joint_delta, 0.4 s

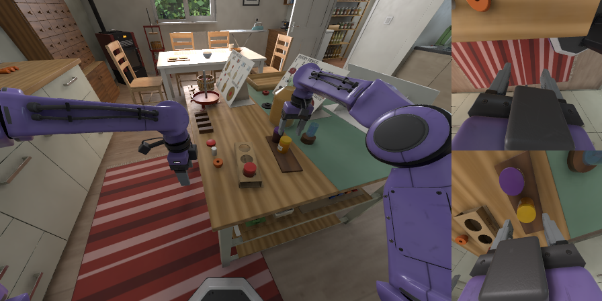R joints 128 11 18 50 9 -98 38, 645 -269 902, 0 0 -100, -4 -100 0, 64. L joints 151 25 39 110 -18 -78 -17, 444 129 880, 0 0 -100, -100 -4 0, 64. Torso joints 554. Base. Camera 132 -1 1280, 72 0 -69, 0 -100 0

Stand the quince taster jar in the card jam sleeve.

R485513505551450578482500 L501501500500501499500500
